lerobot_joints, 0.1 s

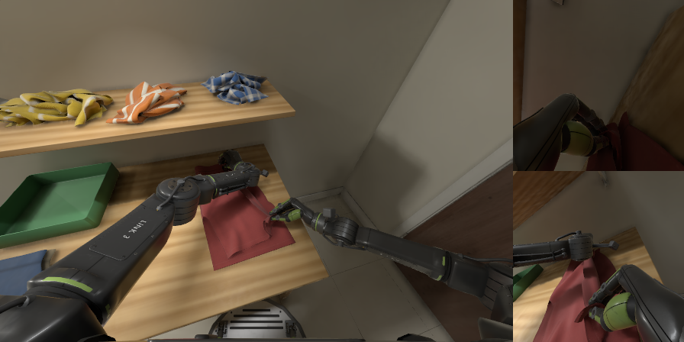R joints 33 56 -72 110 -147 0 -88, 410 -61 69, -8 92 -39, 100 9 1, 0, tips 14 35 125, 22 48 125, 4 51 127, -13 48 122, -27 49 109. L joints 68 -3 -109 37 7 -75 86, 697 143 43, 35 62 -70, -84 -13 -53, 3, tips 14 -35 126, 21 -53 126, 4 -53 126, -12 -47 122, -28 -49 109. Torso joints 395. Base. Head 0 46. Camera 104 -2 605, 70 0 -72, 0 -100 0
{"right_j1.pos": 33.1, "right_j2.pos": 55.9, "right_j3.pos": -72.4, "right_j4.pos": 109.8, "right_j5.pos": -147.3, "right_j6.pos": 0.0, "right_j7.pos": -87.7, "right_grip.pos": 0, "right_thumb_x.pos": 13.6, "right_thumb_y.pos": 35.4, "right_thumb_z.pos": 124.7, "right_index_x.pos": 21.7, "right_index_y.pos": 48.4, "right_index_z.pos": 125.1, "right_middle_x.pos": 4.3, "right_middle_y.pos": 51.0, "right_middle_z.pos": 127.4, "right_ring_x.pos": -12.7, "right_ring_y.pos": 47.7, "right_ring_z.pos": 121.7, "right_little_x.pos": -27.2, "right_little_y.pos": 49.2, "right_little_z.pos": 109.4, "left_j1.pos": 68.0, "left_j2.pos": -2.9, "left_j3.pos": -108.5, "left_j4.pos": 36.8, "left_j5.pos": 7.4, "left_j6.pos": -74.7, "left_j7.pos": 86.2, "left_grip.pos": 3, "left_thumb_x.pos": 14.4, "left_thumb_y.pos": -35.2, "left_thumb_z.pos": 126.2, "left_index_x.pos": 21.3, "left_index_y.pos": -52.9, "left_index_z.pos": 126.3, "left_middle_x.pos": 3.5, "left_middle_y.pos": -52.6, "left_middle_z.pos": 125.5, "left_ring_x.pos": -12.4, "left_ring_y.pos": -47.4, "left_ring_z.pos": 121.9, "left_little_x.pos": -27.6, "left_little_y.pos": -49.4, "left_little_z.pos": 109.5, "t1.pos": 394.6, "forward.pos": 0.0, "left.pos": 0.0, "turn_left.pos": 0.0, "pan.pos": -0.1, "tilt.pos": 45.8}

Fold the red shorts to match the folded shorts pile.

{"right_j1.pos": 33.3, "right_j2.pos": 56.1, "right_j3.pos": -72.6, "right_j4.pos": 110.0, "right_j5.pos": -147.2, "right_j6.pos": 0.0, "right_j7.pos": -87.6, "right_grip.pos": 0, "right_thumb_x.pos": 20.1, "right_thumb_y.pos": 73.7, "right_thumb_z.pos": 105.2, "right_index_x.pos": 18.7, "right_index_y.pos": 27.8, "right_index_z.pos": 114.2, "right_middle_x.pos": 4.7, "right_middle_y.pos": 37.2, "right_middle_z.pos": 119.6, "right_ring_x.pos": -12.6, "right_ring_y.pos": 47.1, "right_ring_z.pos": 121.4, "right_little_x.pos": -27.1, "right_little_y.pos": 49.9, "right_little_z.pos": 109.4, "left_j1.pos": 67.6, "left_j2.pos": -2.6, "left_j3.pos": -107.1, "left_j4.pos": 37.6, "left_j5.pos": 5.9, "left_j6.pos": -75.4, "left_j7.pos": 85.9, "left_grip.pos": 37, "left_thumb_x.pos": 15.4, "left_thumb_y.pos": -15.7, "left_thumb_z.pos": 124.6, "left_index_x.pos": 21.3, "left_index_y.pos": -74.7, "left_index_z.pos": 126.8, "left_middle_x.pos": 3.5, "left_middle_y.pos": -74.6, "left_middle_z.pos": 125.6, "left_ring_x.pos": -14.0, "left_ring_y.pos": -78.0, "left_ring_z.pos": 123.5, "left_little_x.pos": -29.3, "left_little_y.pos": -77.0, "left_little_z.pos": 110.7, "t1.pos": 394.1, "forward.pos": -0.1, "left.pos": 0.2, "turn_left.pos": 0.0, "pan.pos": -0.1, "tilt.pos": 45.9}
